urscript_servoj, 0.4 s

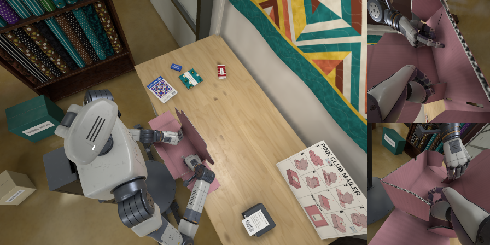R joints 9 36 -41 110 66 -68 -58, 335 -87 806, -1 6 -100, -11 99 6, 0, tips 33 78 95, 29 110 121, 5 41 64, -10 38 59, -22 37 54. L joints -31 14 -32 129 -31 -41 -29, 349 95 859, 63 37 -68, -54 84 -5, 0, tips 17 -40 124, 21 -53 125, 3 -51 125, -12 -44 117, -28 -49 110. Torso joints 780. Base. Camera 216 -315 2021, 15 37 -92, 90 -43 -2
servoj([0.1558, 0.6271, -0.7112, 1.9133, 1.1597, -1.1884, -1.0161]) # right
rq_move(255) # right
set_thumb([0.033, 0.078, 0.095]) # right
set_index([0.029, 0.110, 0.121]) # right
set_middle([0.005, 0.041, 0.064]) # right
set_ring([-0.010, 0.038, 0.059]) # right
set_little([-0.022, 0.037, 0.054]) # right
servoj([-0.5354, 0.2413, -0.5562, 2.2460, -0.5352, -0.7169, -0.5018]) # left
rq_move(255) # left
set_thumb([0.017, -0.040, 0.124]) # left
set_index([0.021, -0.053, 0.125]) # left
set_middle([0.003, -0.051, 0.125]) # left
set_ring([-0.012, -0.044, 0.117]) # left
set_little([-0.028, -0.049, 0.110]) # left
set_torso([0.780])
set_base([0.000, 0.000, 0.0000])

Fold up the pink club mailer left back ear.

servoj([0.1336, 0.6177, -0.7167, 1.9286, 1.0399, -1.1685, -0.9046]) # right
set_thumb([0.033, 0.079, 0.095]) # right
set_index([0.022, 0.094, 0.126]) # right
set_little([-0.022, 0.038, 0.054]) # right
servoj([-0.4650, 0.3183, -0.5637, 2.2202, -0.3976, -0.7217, -0.5143]) # left
rq_move(254) # left
set_thumb([0.020, -0.075, 0.105]) # left
set_index([0.019, -0.032, 0.115]) # left
set_middle([0.005, -0.042, 0.120]) # left
set_ring([-0.012, -0.048, 0.122]) # left
set_little([-0.028, -0.050, 0.110]) # left
set_torso([0.779])
set_base([0.000, 0.000, 0.0001])
